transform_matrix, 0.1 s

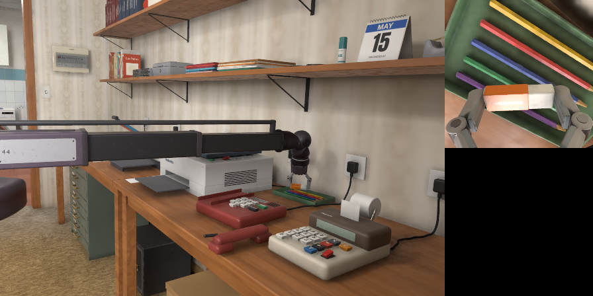R 934 691 46, 2 24 -97, 99 -10 -1, 61. Camera 886 -698 392, -18 97 -15, 98 19 3
matrix: 0.100 0.995 0.018 0.934 0.966 -0.101 0.238 0.691 0.238 -0.007 -0.971 0.046; gripper: 0.061

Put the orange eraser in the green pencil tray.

matrix: 0.100 0.995 0.018 0.934 0.966 -0.101 0.240 0.691 0.240 -0.007 -0.971 0.019; gripper: 0.051
